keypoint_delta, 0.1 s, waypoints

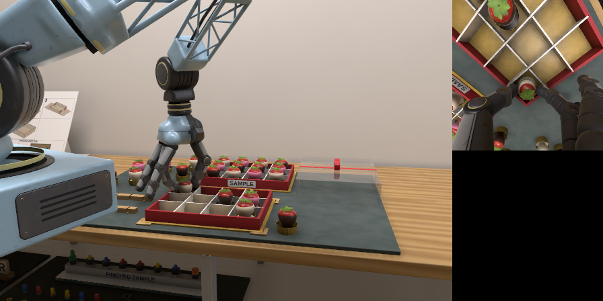R -114 292 997, 2 100 1, -86 2 -51, 34, tips 0 -30 176, 30 103 173, 0 27 178, -30 108 170. Camera 353, 0 21 98, 100 2 0

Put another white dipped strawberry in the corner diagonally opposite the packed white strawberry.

R501500500502500502494499498t500496500i500500500m500503500r500501499
